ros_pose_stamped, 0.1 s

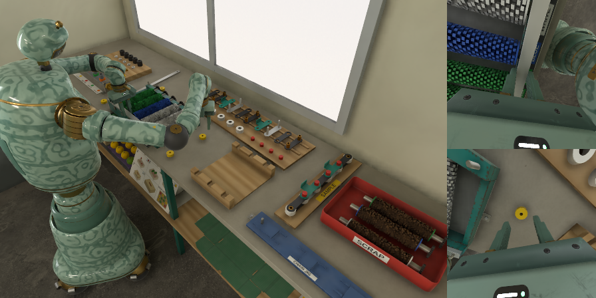R 540 -301 67, -3 0 -100, 71 -70 -2, 48. L 357 38 65, 0 -4 -100, -100 -1 0, 22. Base. Camera -122 -1181 888, 50 56 -66, 74 -68 -2
right_pose: {position: {x: 0.5400, y: -0.3011, z: 0.0674}, orientation: {x: -0.923, y: -0.385, z: 0.013, w: 0.004}}
right_gripper: {position: 0.0483}
left_pose: {position: {x: 0.3575, y: 0.0381, z: 0.0647}, orientation: {x: 0.711, y: -0.703, z: 0.014, w: 0.013}}
left_gripper: {position: 0.0215}
base: {forward: 0.0000, left: 0.0000, turn_left: 0.000}

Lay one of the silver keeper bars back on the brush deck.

right_pose: {position: {x: 0.5399, y: -0.3013, z: 0.0674}, orientation: {x: -0.923, y: -0.386, z: 0.013, w: 0.005}}
left_pose: {position: {x: 0.3580, y: 0.0365, z: 0.0632}, orientation: {x: 0.712, y: -0.702, z: 0.012, w: 0.013}}
left_gripper: {position: 0.0001}
base: {forward: 0.0000, left: -0.0002, turn_left: 0.000}
